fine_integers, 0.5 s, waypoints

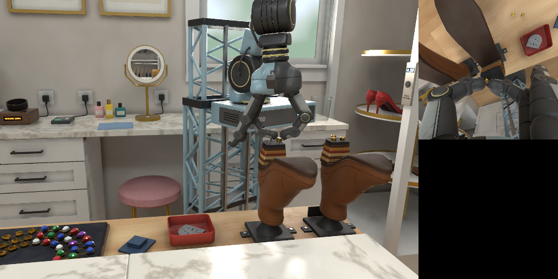R 445 -260 252, 7 5 -100, -82 -57 -9, 4, tips 0 -18 159, 30 102 174, 0 10 160, -30 96 176. Camera 987 -836 436, -80 56 -24, 57 82 1
44526,-25971,25191,-27176,14134,-568,422,0,-1760,15896,3034,10174,17411,0,992,16032,-3034,9565,17559

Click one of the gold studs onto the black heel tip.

44530,-25985,23547,-27177,14132,-569,0,0,-368,14989,3034,10841,16923,0,-883,14897,-3034,9511,17579
